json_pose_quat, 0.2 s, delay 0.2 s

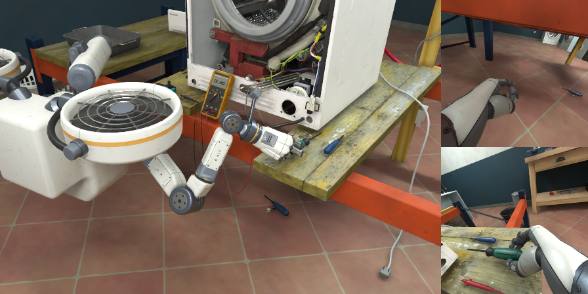R 217 -632 609, 73 -20 -65, -23 -97 4, 21, tips 14 29 124, 24 65 125, 5 67 125, -10 43 56, -22 42 51. L 298 71 256, 26 -67 -69, -95 -29 -8, 0, tips 33 -78 94, 28 -110 122, 6 -40 64, -10 -38 59, -22 -38 55. Camera -779 -915 1238, 75 39 -53, 47 -88 1
{"right": {"position": [0.217, -0.632, 0.609], "rotation": [0.068, 0.902, -0.098, 0.415], "gripper": 0.021, "thumb": [0.014, 0.029, 0.124], "index": [0.024, 0.065, 0.125], "middle": [0.005, 0.067, 0.125], "ring": [-0.010, 0.043, 0.056], "little": [-0.022, 0.042, 0.051]}, "left": {"position": [0.298, 0.071, 0.256], "rotation": [0.200, 0.729, -0.562, 0.335], "gripper": 0.000, "thumb": [0.033, -0.078, 0.094], "index": [0.028, -0.110, 0.122], "middle": [0.006, -0.040, 0.064], "ring": [-0.010, -0.038, 0.059], "little": [-0.022, -0.038, 0.055]}}

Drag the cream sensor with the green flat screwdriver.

{"right": {"position": [0.191, -0.650, 0.625], "rotation": [0.102, 0.891, -0.156, 0.413], "gripper": 0.006, "thumb": [0.017, 0.051, 0.117], "index": [0.022, 0.054, 0.122], "middle": [0.005, 0.057, 0.121], "little": [-0.021, 0.041, 0.052]}, "left": {"thumb": [0.033, -0.078, 0.095], "ring": [-0.010, -0.037, 0.059]}}
